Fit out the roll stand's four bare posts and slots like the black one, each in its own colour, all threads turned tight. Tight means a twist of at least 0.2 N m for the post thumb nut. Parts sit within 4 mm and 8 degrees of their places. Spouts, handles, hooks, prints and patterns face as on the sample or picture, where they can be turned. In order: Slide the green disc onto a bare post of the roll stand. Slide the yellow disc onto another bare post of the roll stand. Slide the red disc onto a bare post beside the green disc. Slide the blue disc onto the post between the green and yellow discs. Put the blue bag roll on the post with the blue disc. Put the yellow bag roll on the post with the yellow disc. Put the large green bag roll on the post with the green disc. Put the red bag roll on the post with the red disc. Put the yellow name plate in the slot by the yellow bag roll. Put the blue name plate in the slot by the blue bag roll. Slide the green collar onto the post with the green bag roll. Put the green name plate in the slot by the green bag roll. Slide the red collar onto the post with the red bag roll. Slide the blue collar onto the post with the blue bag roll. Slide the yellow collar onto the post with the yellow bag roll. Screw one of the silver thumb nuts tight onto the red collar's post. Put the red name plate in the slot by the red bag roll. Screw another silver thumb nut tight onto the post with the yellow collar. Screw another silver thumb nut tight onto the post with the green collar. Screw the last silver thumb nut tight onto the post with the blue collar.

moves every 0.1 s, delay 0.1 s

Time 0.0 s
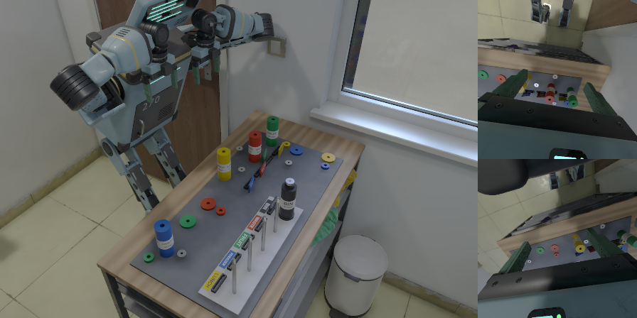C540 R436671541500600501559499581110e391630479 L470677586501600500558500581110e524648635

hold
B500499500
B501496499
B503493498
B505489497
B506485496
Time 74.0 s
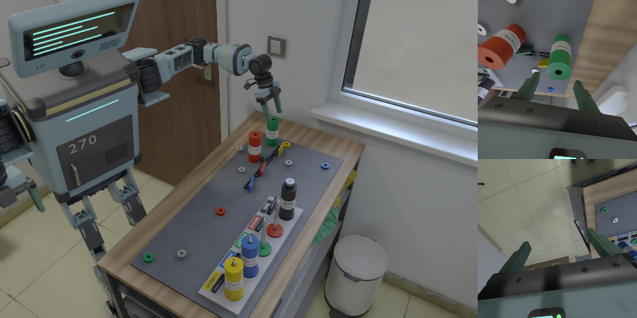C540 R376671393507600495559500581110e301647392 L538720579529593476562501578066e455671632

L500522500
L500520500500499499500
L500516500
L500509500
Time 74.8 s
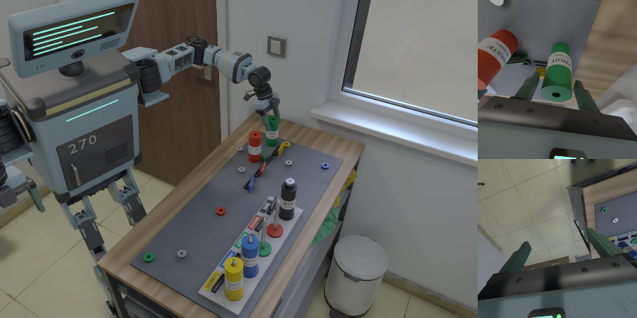C540 R376671393507600494559500581110e301647392 L538731579530592476561501579066e455671632

hold
hold
hold
L500498500e499505500
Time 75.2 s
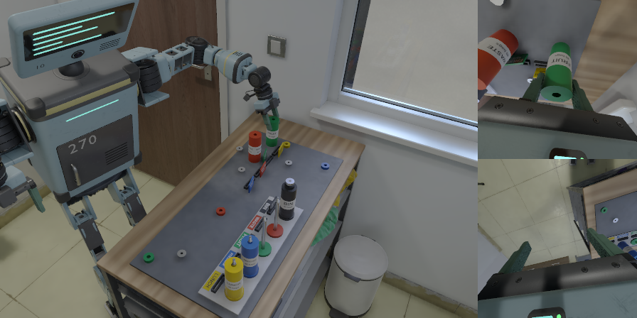C540 R376671393507600495559500581110e301647392 L538731579530592476561501579050e455671632

L500490500
L500480498500499500490
L498471489
L497465478
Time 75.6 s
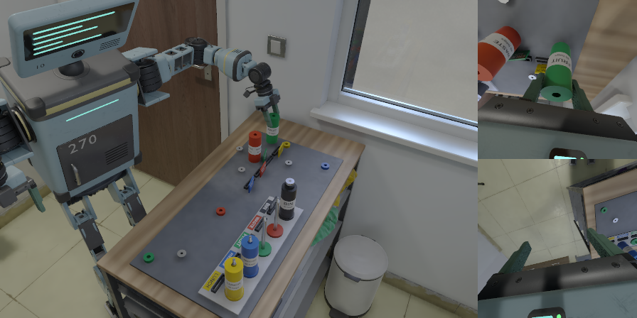C540 R376671393507600494559500581110e301647392 L538725579530592477560501580050e455672632

L496469465500499500500
L495478456e522496488
L495483451500499500500e525497485
L495484451500499500500e528492482
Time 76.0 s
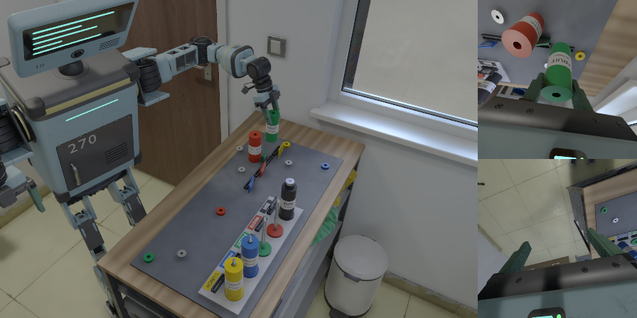C540 R376670393508600494559500581110e301647392 L536712560531592477559500581050e464668627

L494485450500499501500e530490479
L494482450499499500500
L494486451
L495485451500499500500
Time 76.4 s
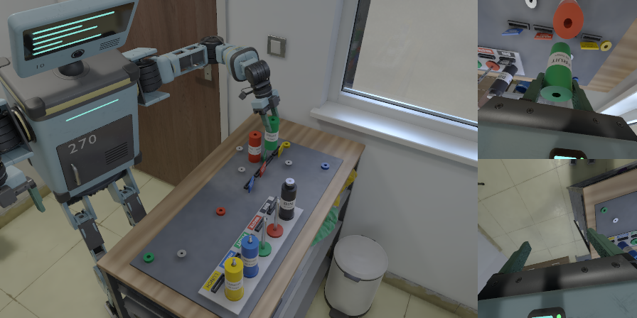C540 R376671393507600495559500581110e301647392 L533705538530593478558501582050e477664617

L494484451
L494484451500499500500
L494484451
L494484450499499500500
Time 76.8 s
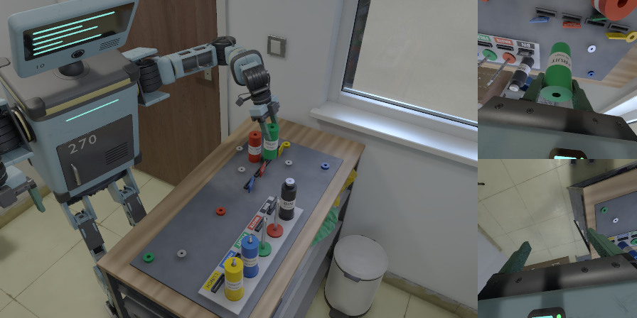C540 R376671393507600494559500581110e301647392 L530698516530593478556501583050e490658601

L494484450e520482459
L495484451500499499500e518482455
L495484451500499499500e515484455
L494485451500499500500
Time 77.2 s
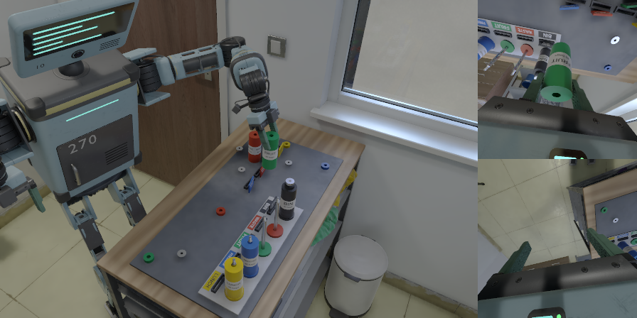C540 R376671393507600494559500581110e301647392 L527692494531593479555501583050e498651582

L494483451
L494484451499499500500
L494485451
L494485451500499500500
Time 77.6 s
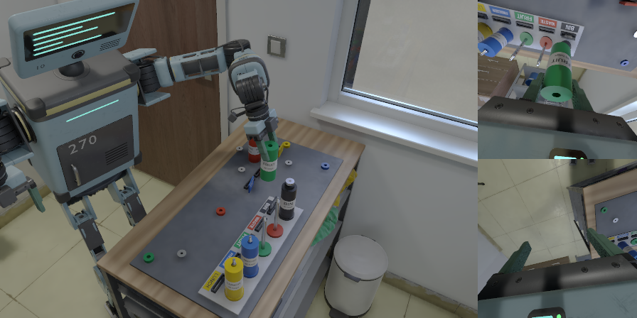C540 R376670393507600494559500581110e301647392 L525686475531593479554501584050e500647566

L494484451500498499500e495487449
L494484451e491486450
L494484451e487487450
L494489452499499500500
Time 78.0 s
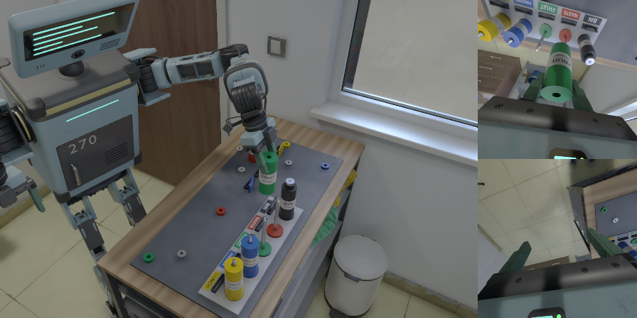C540 R376671393507600494559500581110e301647392 L521678450531593480552501585050e497640538

L495504459
L497520469500499500500
L499523484
L500518496
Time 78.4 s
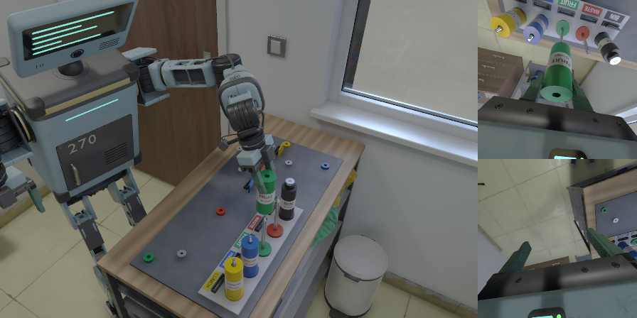C540 R376671392507600495559500581110e301647392 L519684436531593480551501586050e493643524

L500509501
L500502501
hold
hold
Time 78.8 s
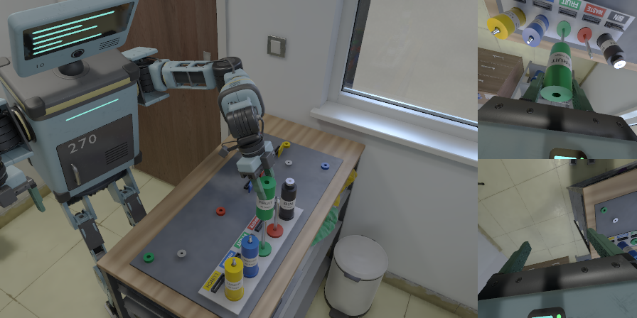C540 R376671393507600494559500581110e301647392 L519686437531593480551502586050e493644525

L501505500
L501511500500499499500
L501514501
L500513500
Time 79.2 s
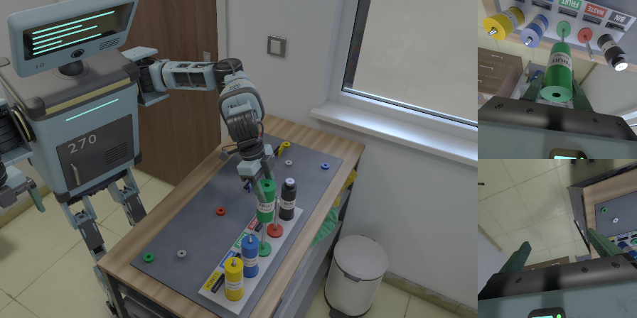C540 R376671393507600495559500581110e301647392 L520689436532593480550501587050e493645524

L500514500
L499517500
L500525500e502508500
L500532500e502511500
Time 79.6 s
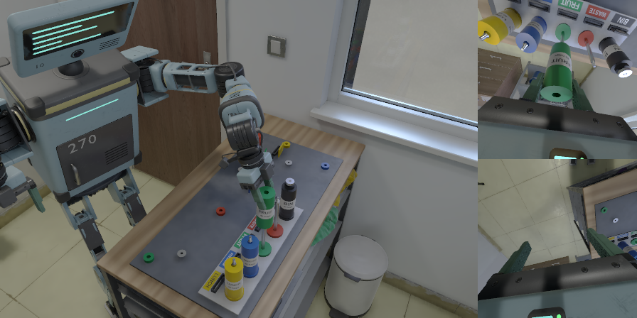C540 R376671393507600494559500581110e301647392 L520698436532593480550501587050e494649525

L500537500e502516500
L500537500e502517499
L500537500e501518498
L499535500e500517498
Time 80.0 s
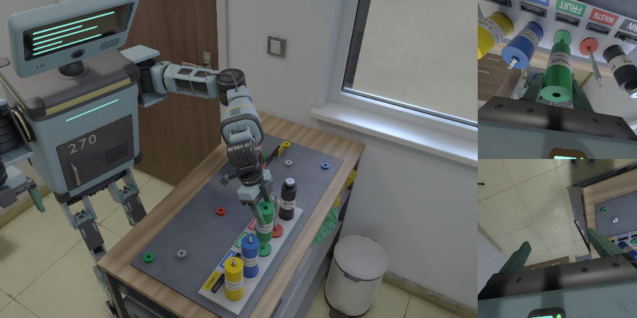C540 R376671393507600495559500581110e301647392 L520715436532593480550501587050e495657524

L500526500e500512498
L500520501
L500514500
L500509500
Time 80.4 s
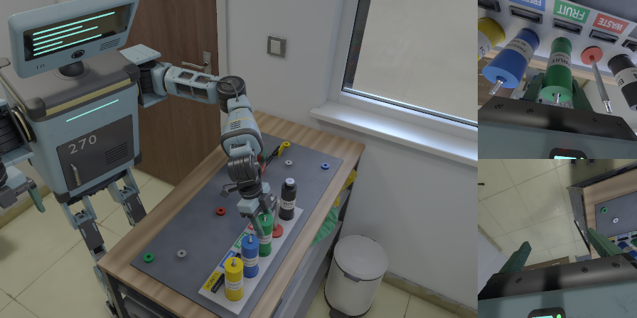C540 R376671393507600494559500581110e301647392 L520725436532593480550501587050e495662524

L499505500
hold
hold
hold
L500501500500500500512
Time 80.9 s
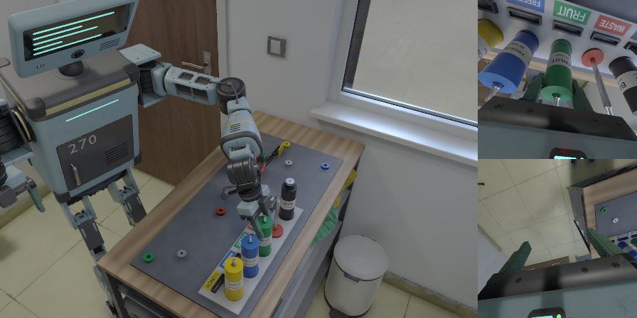C540 R376671393507600495559500581110e301647392 L520726436532593480550501587050e495662524

hold
hold
hold
L501494500
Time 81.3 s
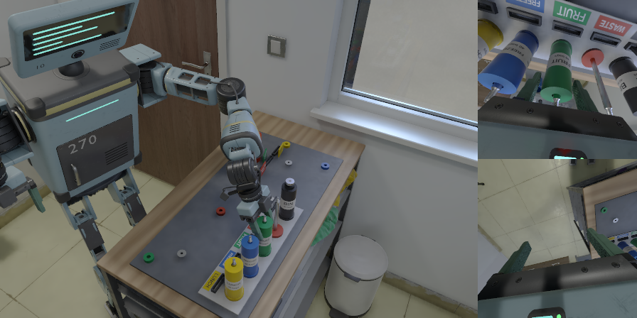C540 R376671393507600495559500581110e301647392 L520726436532593480550501587062e495662523

L501485500
L500477500
L500473500
L500467501500497501505
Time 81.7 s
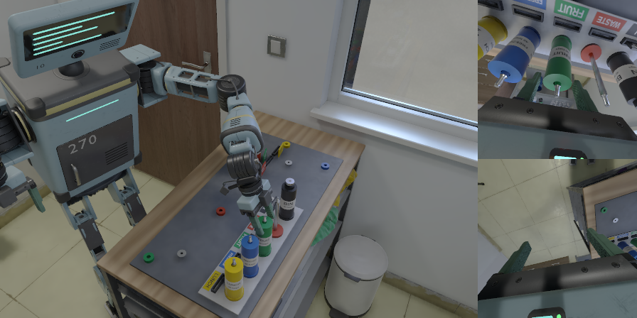C540 R376671393507600494559500581110e301647392 L520717436532593480550501587062e495659524

L500460502501493503500e497478499
L499459512501490504500
L498465528500487505500
L499479543500486505500
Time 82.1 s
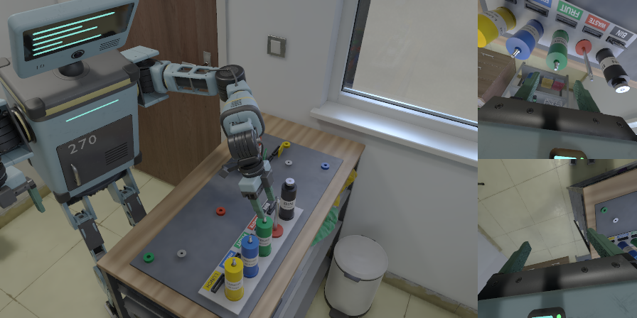C540 R376671392507600495559500581110e301647392 L519701442529594485537503593067e496650528

L500495551500487504500
L499506554501488504500e511500547
L498509555501489504500e508501548
L498509555501489504500e506505549
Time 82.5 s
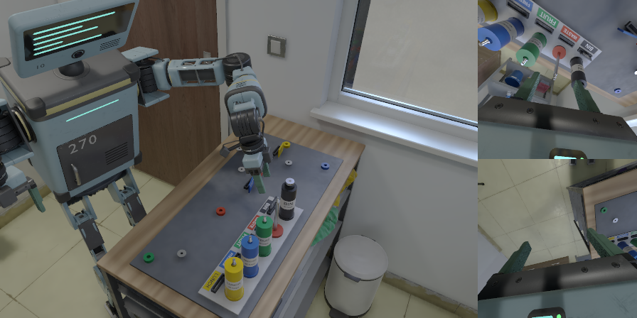C540 R376671393507600495559500581110e301647392 L519701465527596491519504598067e501649549

L498509555500489504500e503506549
L498510555501489505500e500508548
L499507554500489504500e496506548
L498510555501489504500e493507548
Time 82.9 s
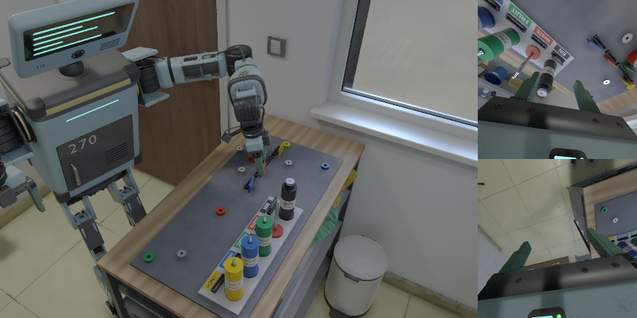C540 R376670393508600495559500581110e301647392 L519704490522597495502505600067e501652570

L498509554501489504500
L498508554500490504500
L498509554500490504500
L498508554501489504500
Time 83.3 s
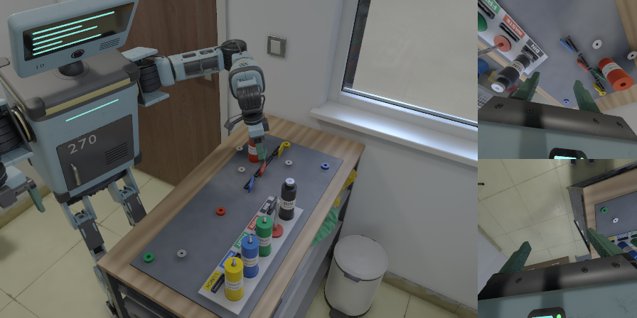C540 R376671393507600495559500581110e301647392 L518708514517598498486505599067e495657592

L498508554501489504500
L499508554501489504500
L498508554500489504500
L498509551500490504500
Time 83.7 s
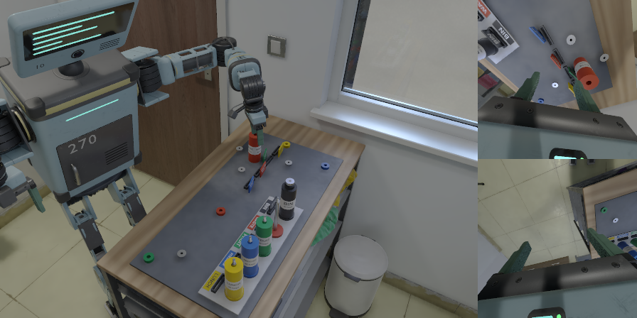C540 R376671393507600495559500581110e301647392 L518712538512599501469503595067e484661610

L498511548501491503500
L499513536501492503500
L499514519500494502500
L500511506500497501500
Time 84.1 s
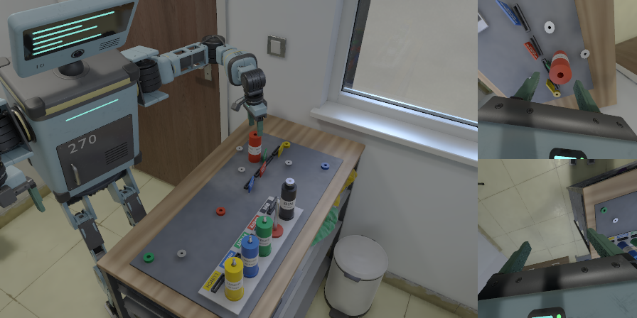C540 R376671393508600494559500581110e301647392 L517717553507600502458501591067e475664620

L500505501
Le502504500
hold
hold
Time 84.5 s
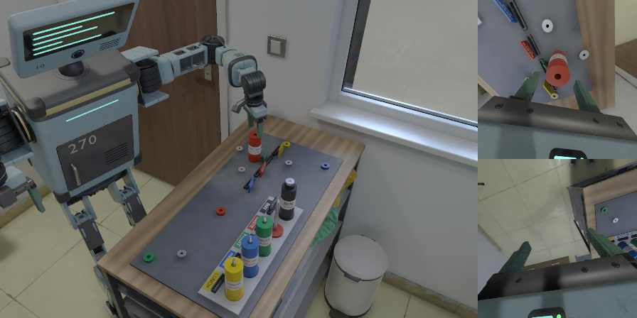C540 R376671393507600495559500581110e301647392 L517719554507600502457501590067e474665620

hold
L501508500500499500500
L501516500
L500521500
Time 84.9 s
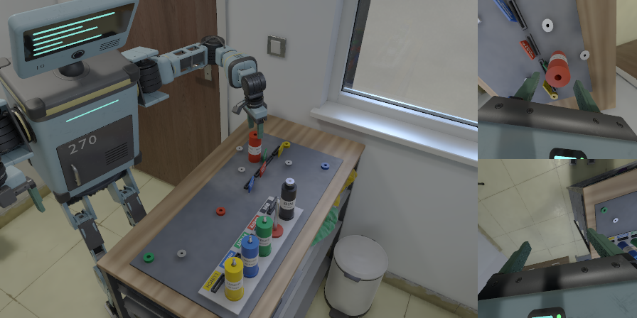C540 R376671393507600494559500581110e301647392 L518722554507600502456501590067e475665620

L500523500500499500500
L500521500
L500515500
L500508500
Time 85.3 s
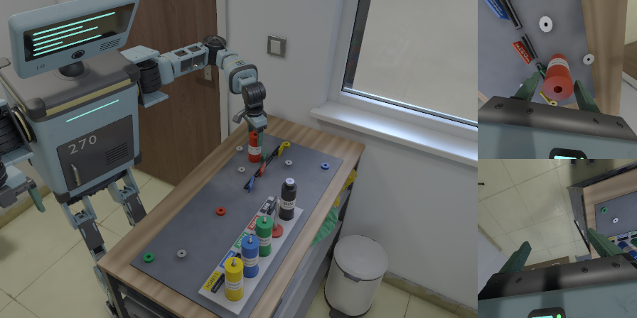C540 R376671393507600495559500581110e301647392 L518731554506600502455501589067e475665619

L500503500
L500501500
hold
hold
L500500500500500500476
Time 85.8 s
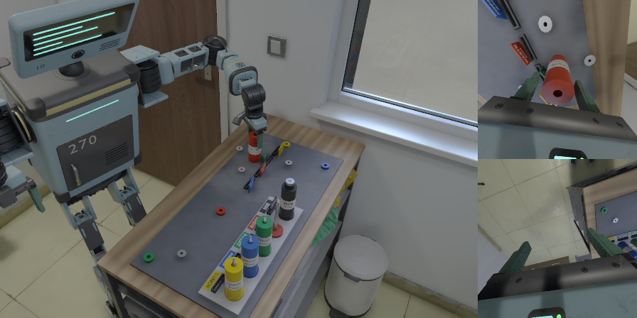C540 R376671393507600494559500581110e301647392 L518732553507600502455501589067e475665619

hold
hold
hold
hold
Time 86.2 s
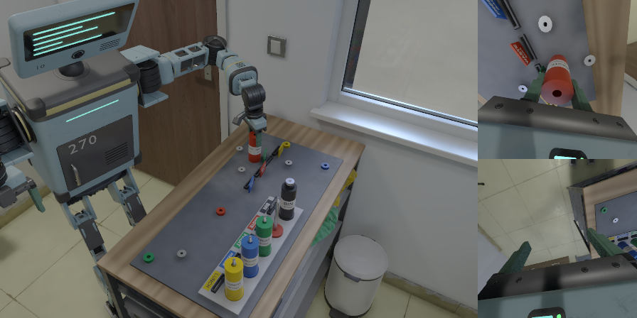C540 R376671393507600495559500581110e301647392 L518732554507600502455501589048e475665619

hold
L500494500500500500493
L500485500500502500504
L500473499500505500500
L500460496500508500500
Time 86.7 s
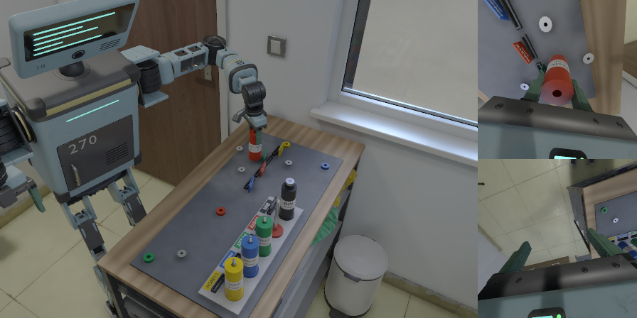C540 R376671393507600494559500581110e301647392 L518725554507600502459501591048e475665619

L502456487500512500500
L504459474500514500500
L506467462500514500500
L507477454500513500500
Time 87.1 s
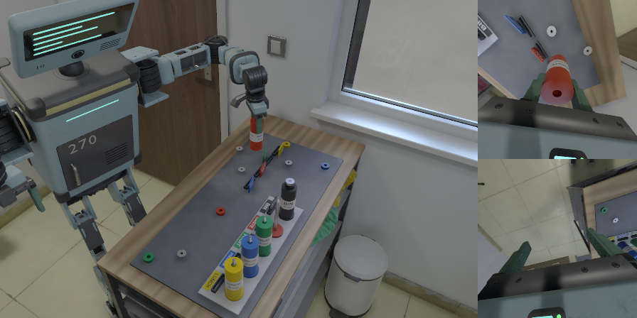C540 R376670393507600494559500581110e301647392 L518709546507600501475501597048e478663616

L507483450500512500500e529487462
L507485449500512500500e526484460
L508485450500512500500e523482457
L507486450500512500500e520486456
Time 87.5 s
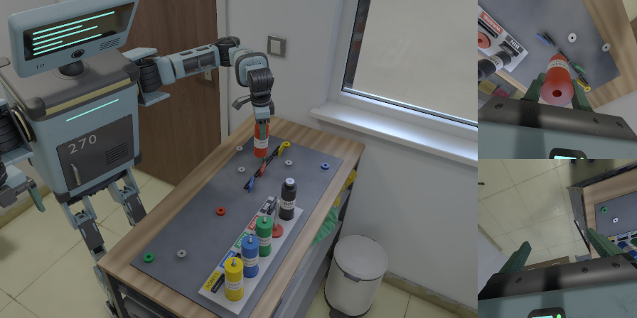C540 R376671393507600494559500581110e301647392 L522701521507600500496500600048e493655595

L507485449500512500500e517488455
L507486449500512500500e514488453
L507485450499512499500e510488455
L507485450499512499500e507488453
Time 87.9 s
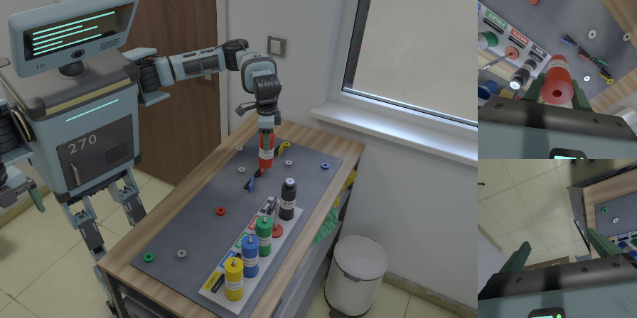C540 R376671393507600494559500581110e301647392 L524695501506600499512500599048e499651579

L507485450500512500500
L507484449500512500500
L507485450500512499500
L507486450499512499500
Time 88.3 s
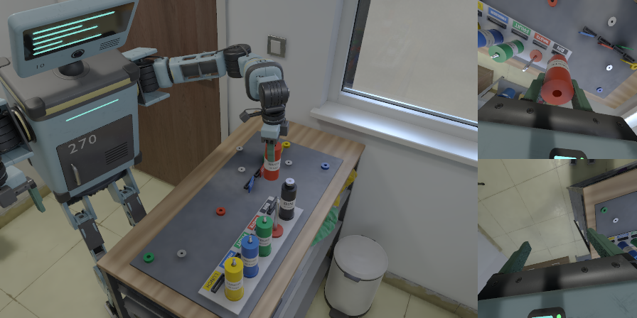C540 R376671393507600494559500581110e301647392 L527688476506600497533501594048e500646551

L507488451499511500500
L506492455500511500500
L505497466500509499500
L503505483500506499500
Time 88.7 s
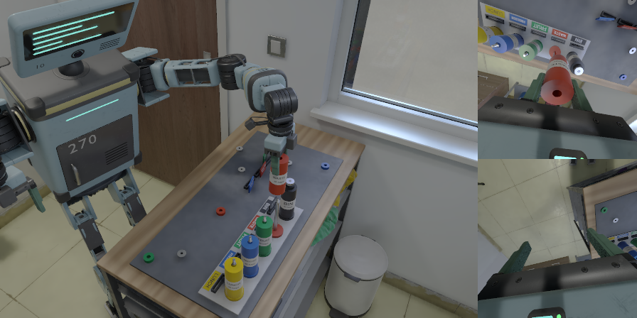C540 R376671392507600494559500581110e301647392 L529685457505600496548501588048e495645528

L502508496
L501505501500501500500
hold
L500499500
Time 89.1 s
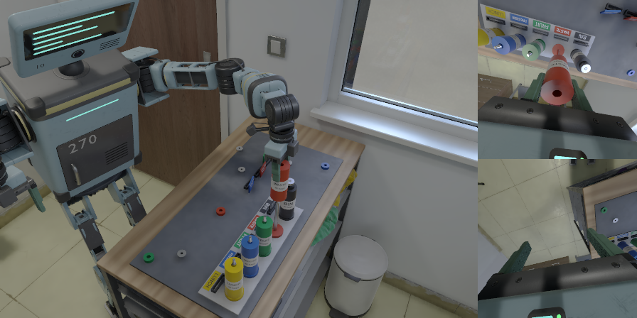C540 R376670393507600494559500581110e301647392 L530687456505600496550501586048e495646527

hold
L500502500
L500508501499500500500e502500504
L500512501
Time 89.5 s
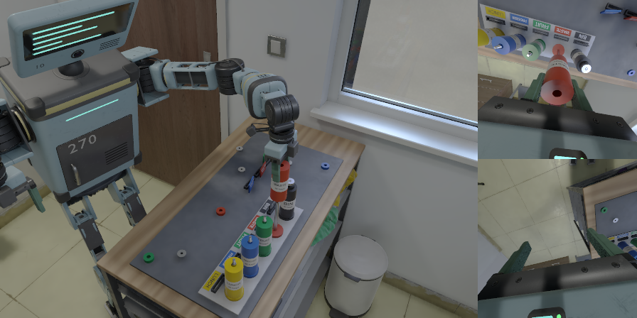C540 R376671393507600495559500581110e301647392 L530689456505600496550501586048e495646528

L499512500
L500514500
L500515500
L500520500
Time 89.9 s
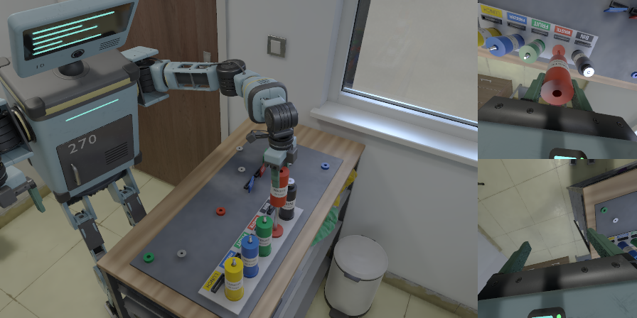C540 R376671393507600495559500581110e301647392 L530695456505600495550502586048e496649529

L500528500
L500535501
L500537500
L500537499e501515501
